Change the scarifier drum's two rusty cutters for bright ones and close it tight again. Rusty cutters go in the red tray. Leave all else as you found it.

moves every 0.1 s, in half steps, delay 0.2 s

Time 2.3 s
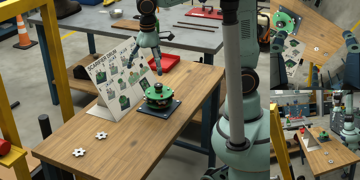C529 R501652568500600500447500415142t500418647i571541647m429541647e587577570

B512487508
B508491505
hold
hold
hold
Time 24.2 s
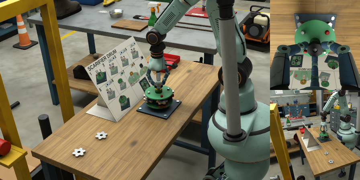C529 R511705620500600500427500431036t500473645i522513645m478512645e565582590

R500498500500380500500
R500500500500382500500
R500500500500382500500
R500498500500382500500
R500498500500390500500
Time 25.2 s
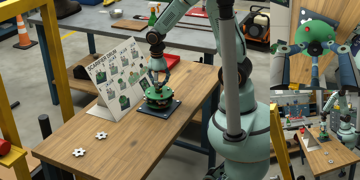C529 R511705620500600500574500433036t500473645i523513645m478513645e565582590

Rt500503499i495497498m505498498
Rt500499500i501500500m499500500
Rt500497500i503501500m497501500
Rt500497500i503502500m497502500
Ri502501500
Ri502502500
Rt500498500i502502500m498501500
R500500500500508500500t500498501i502502501m498501501
R500500500500550500500t500498501m498501501
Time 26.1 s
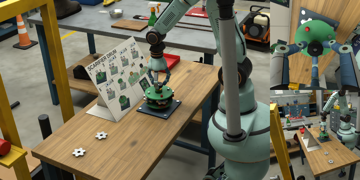C529 R511705620500600500574500433045t500469646i527515646m474515645e565582590

R500500500500594500500i501501501m498501501
R500500500500614500500t500499500i501500500
R500500500500618500500
R500500500500618500500
R500500500502618500500
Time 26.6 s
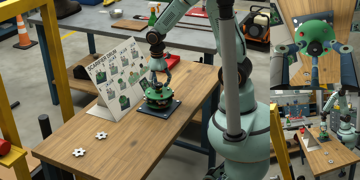C529 R511705620500600500524500403050t500467646i529517647m472516646e565582590

R500500500502618500500
R500500500500620500500
R500500500500620500500
R500500500500620500500
R500500500500618500500
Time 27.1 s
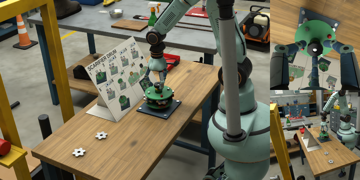C529 R511705620500600501417500444050t500467646i529516647m471516646e565582590

R500500500500620500500
R500500500500620500500
R500500500500618500500
R500500500500618500500
R500500500502620500500
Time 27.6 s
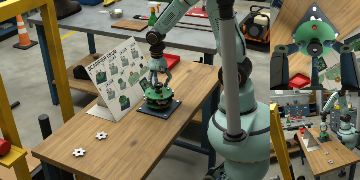C529 R511705620500600500413500550050t500467646i529516647m471516646e565582590

R500500500502620500500
R500500500500620502500
R500500500500620502500
R500498500500620500500
R500500500500618500500
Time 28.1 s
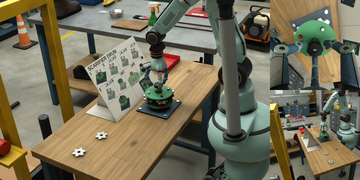C529 R511705620500600500495500600050t500467646i529516647m471516646e565582590

R500500500502620500500
R500500500502620500500
R500500500500618500500
R500500500500618500500
R500500500500612500500
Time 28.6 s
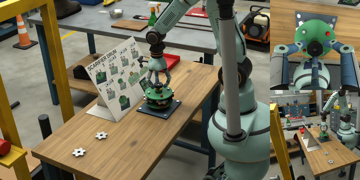C529 R511705620500600501592500538050t500467646i529516647m471516646e565582590

R500500500500568500500
R500500500500524500500
hold
hold
Rt500505500i495497500m505497500
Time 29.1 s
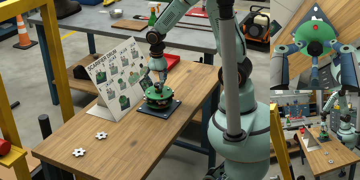C529 R511705620500600500597500474050t500467646i529516647m471516646e565582590

Rt500501500i498499500m502499500
Rt500506498i491495497m509495497
Rt500504500i496498500m504498500
hold
Ri501501501m498501501
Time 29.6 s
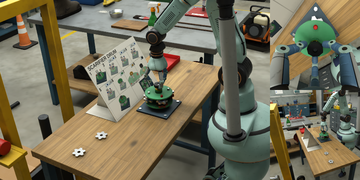C529 R511705620500600500597500475040t500472645i525514646m476514646e565582590

Rt500501500i496498499m503498499
Rt500507497i488493495m512493495
Rt500513495i480489491m519489491
Rt500514494i479489490m520489490
R500500500500492500500
R500500500500450500500
R500500500500406500500
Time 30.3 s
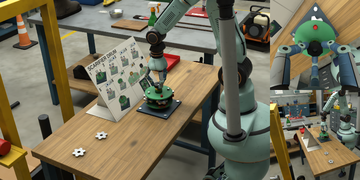C529 R511705620500600500597500476036t500474645i524513646m477513646e565582590

R500498498500384500500i481490491
R500498498500380500500
R500500500500382500500
R500500500500380500500
R500498500498382500500
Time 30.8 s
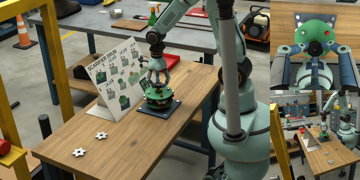C529 R511705620500600501579500562036t500474645i523513646m477512646e565582590

R500500500498380500500
R500500500500382500500
R500498500500382500500
R500500500500382500500
R500500500500380500500
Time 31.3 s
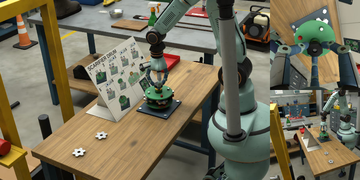C529 R511705620500600501469499595036t500474645i523513646m477512646e565582590

R500498500500380500500m521491491
R500500502500380498500
R500500502500382498500
R500500502498380500500
R500500502498380500500
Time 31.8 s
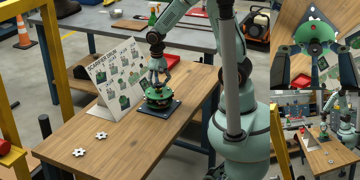C529 R511705620500600501401500515036t500474645i523513646m477512646e565582590

R498500500500380500500
R498500500500382500500
R498500500500380500500
R498500500500380500500
R498500500500380500500
